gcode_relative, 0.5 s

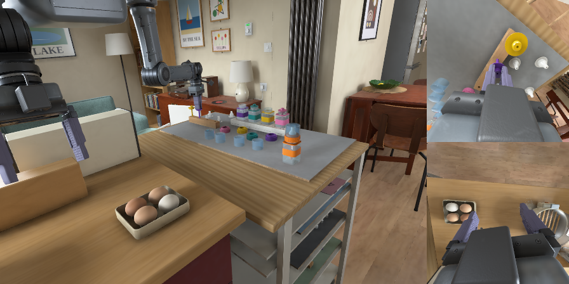R 385 -342 279, 33 -9 -94, -2 -100 9, 94. L -29 621 110, 0 0 -100, -14 99 0, 15. Base. Camera 805 -491 436, -52 77 -37, 84 53 -7

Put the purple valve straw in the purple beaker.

T2 G91 G1 X9.3 Y3.2 Z62.8 A0.0 B0.0 C0.0 S11.7
